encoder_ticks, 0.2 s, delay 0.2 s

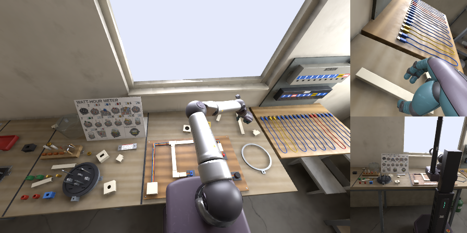R joints -4 87 -69 72 60 36 49, 576 -402 907, 18 -3 -98, -16 -99 0, 43, tips 15 18 125, 24 76 125, 6 76 125, -10 40 66, -21 39 60. Torso joints 793. Base. Head -4 51. Camera 20 147 1674, 63 -4 -77, -7 -100 0
2007,3041,1266,2871,2732,2453,2607,43,15,18,125,24,76,125,6,76,125,-10,40,66,-21,39,60,793,0,0,2048,2002,2624

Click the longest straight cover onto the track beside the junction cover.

2023,3060,1269,2842,2734,2449,2626,43,15,18,125,24,76,125,7,77,125,-10,40,66,-21,39,60,793,0,0,2048,2002,2624
